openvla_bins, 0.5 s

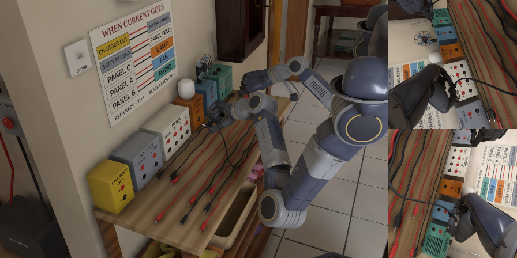R 201 -149 1414, -31 12 94, -90 29 -34, 1, tips 18 35 106, 18 57 108, 6 46 62, -10 44 55, -22 42 51. L 45 -3 1198, -77 54 32, 1 52 -86, 1, tips 18 -35 106, 18 -58 108, 6 -45 63, -10 -43 56, -22 -42 51. Base. Camera 757, -7 -85 -52

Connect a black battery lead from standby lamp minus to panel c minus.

90 141 121 123 77 96 0 128 128 128 128 129 128 128 128 128 128 128 128 128 128 128 119 126 205 128 194 144 0 128 128 128 128 128 128 128 128 128 128 128 128 128 128 128 128 128 128
